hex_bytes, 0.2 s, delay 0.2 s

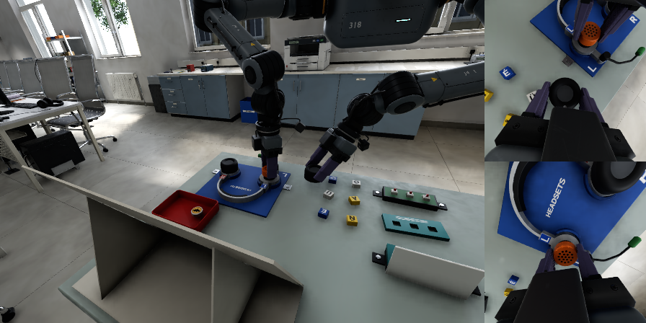R 53 357 571, 0 100 0, -19 0 98, 44. L 188 361 552, -57 82 -5, -9 0 100, 58. Base. Camera 412, -4 49 87, 100 8 0

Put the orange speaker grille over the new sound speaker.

7FD7FF8047F7805D1A9F28008008008008008007D4800800800
